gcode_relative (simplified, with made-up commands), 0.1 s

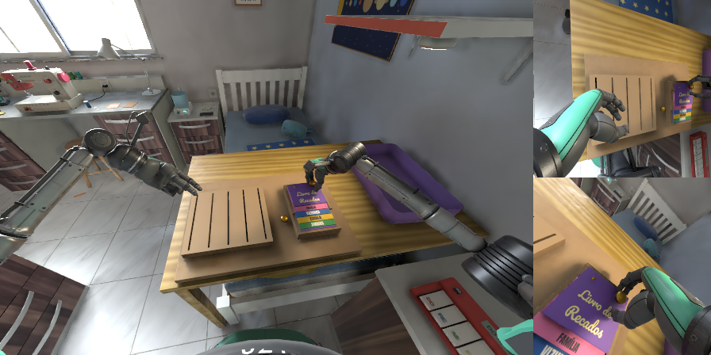R 562 -191 85, -2 -1 -100, 97 22 -2, 35, tips 15 22 124, 23 73 126, 6 72 125, -10 41 61, -21 39 56. L 451 193 188, -38 -81 -45, -67 -9 73, 21, tips 11 -37 124, 21 -80 125, 4 -67 125, -10 -40 66, -22 -39 59. Base. Head -2 41. Camera 103 -3 555, 73 -2 -69, -3 -100 0

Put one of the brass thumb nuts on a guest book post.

T1 G91 G1 X0.7 Y-0.2 Z-0.1 A0.3 B0.0 C10.9 S34.1
T1 M100 (ring) 0.1 -0.9 0.0
